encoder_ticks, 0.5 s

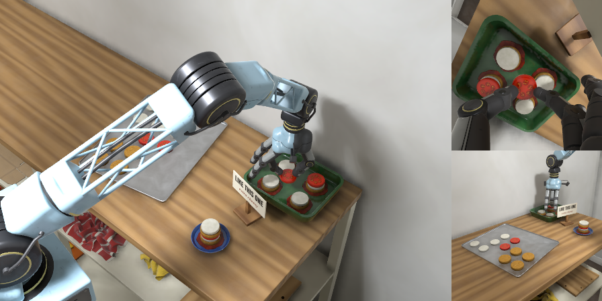R joints 16 60 24 76 -26 50 -119, 866 -17 957, -1 1 -100, -69 72 1, 26, tips 0 -27 175, 30 102 172, 0 22 177, -30 103 172. Torso joints 641. Base. Camera -40 -786 2195, 46 54 -70, 76 -64 1
2225,2726,2323,2914,1747,2619,699,26,0,-27,175,30,102,172,0,22,177,-30,103,172,641,0,0,2048

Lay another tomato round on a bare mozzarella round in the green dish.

2277,2726,2321,2921,1747,2611,663,12,0,-25,175,30,103,173,0,19,176,-30,103,172,641,0,0,2048
